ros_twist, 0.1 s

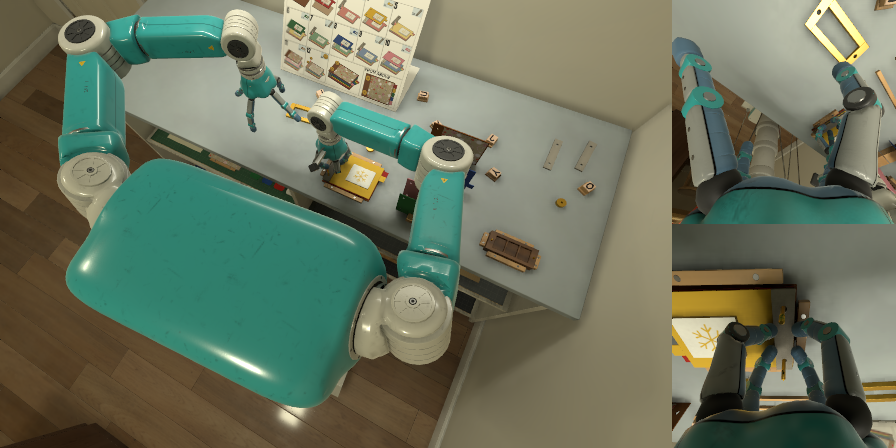R 409 26 26, -2 -2 -100, 77 64 -3, 26, tips 0 -19 122, 20 0 122, 0 21 123, -20 0 123. L 430 214 159, 0 0 -100, 100 -10 0, 124, tips 0 69 123, 93 0 111, 0 -69 123, -95 0 110. Base. Camera -13 -217 845, 29 19 -94, 39 -92 -6

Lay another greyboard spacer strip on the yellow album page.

right_twist: {linear: {x: 0.000, y: 0.000, z: 0.000}, angular: {x: 0.00, y: 0.00, z: 0.00}}
right_gripper: {position: 0.012}
right_thumb: {thumb_x: 0.000, thumb_y: -0.014, thumb_z: 0.001}
right_index: {index_x: 0.014, index_y: 0.000, index_z: 0.005}
right_middle: {middle_x: 0.000, middle_y: 0.014, middle_z: 0.000}
right_ring: {ring_x: -0.025, ring_y: 0.000, ring_z: 0.009}
left_twist: {linear: {x: 0.000, y: 0.000, z: 0.000}, angular: {x: 0.00, y: 0.00, z: 0.00}}
left_gripper: {position: 0.123}
left_thumb: {thumb_x: 0.000, thumb_y: 0.000, thumb_z: 0.000}
left_index: {index_x: 0.000, index_y: 0.000, index_z: 0.000}
left_middle: {middle_x: 0.000, middle_y: 0.000, middle_z: 0.000}
left_ring: {ring_x: 0.000, ring_y: 0.000, ring_z: 0.000}
cmd_vel: {linear: {x: 0.000, y: 0.000}, angular: {z: 0.00}}
